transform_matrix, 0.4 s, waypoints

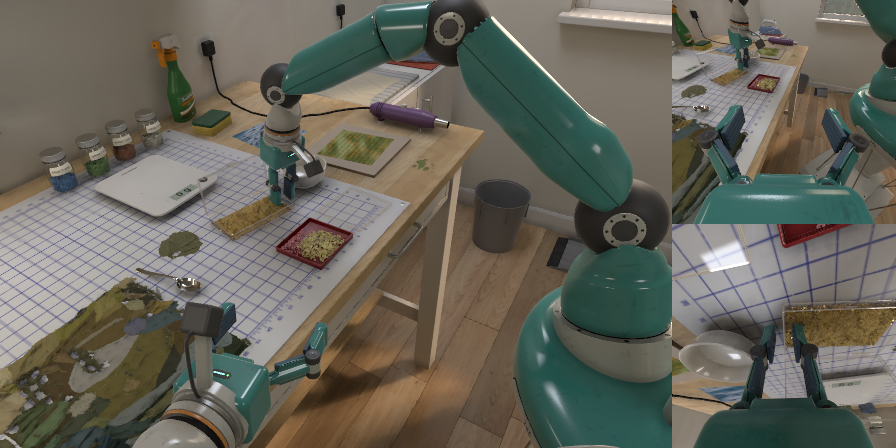R 485 -570 24, 9 -15 -99, 86 52 0, 22. L 531 -131 143, -49 -85 -18, -87 50 0, 96. Camera 523 221 527, -14 -79 -60, -98 21 -4
right matrix: -0.510 0.855 0.088 0.485 0.843 0.518 -0.145 -0.570 -0.170 0.000 -0.985 0.024; gripper: 0.022
left matrix: -0.085 -0.867 -0.491 0.531 -0.154 0.498 -0.854 -0.131 0.984 0.003 -0.176 0.143; gripper: 0.096

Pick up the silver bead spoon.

right matrix: -0.663 0.743 0.091 0.488 0.735 0.669 -0.109 -0.555 -0.142 -0.006 -0.990 0.071
left matrix: -0.085 -0.867 -0.491 0.531 -0.152 0.499 -0.853 -0.131 0.985 0.002 -0.174 0.143
